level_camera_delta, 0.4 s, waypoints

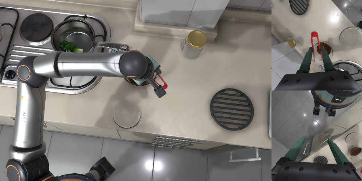R 116 692 -107, 0 100 0, -62 0 79, 80. L 65 746 292, 30 92 24, -69 38 -62, 29. Camera 976, 0 95 31, 100 0 0

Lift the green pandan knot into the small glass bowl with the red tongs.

R500500500500500500500 L388460559469480464499
